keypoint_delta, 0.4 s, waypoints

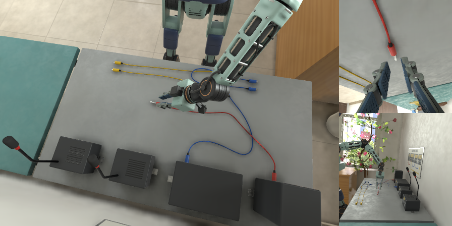R -71 694 253, -61 77 17, -26 1 -97, 25. Base. Camera 761, -6 96 28, 100 6 0

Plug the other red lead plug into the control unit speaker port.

R496539502498500500498499500 B500500500
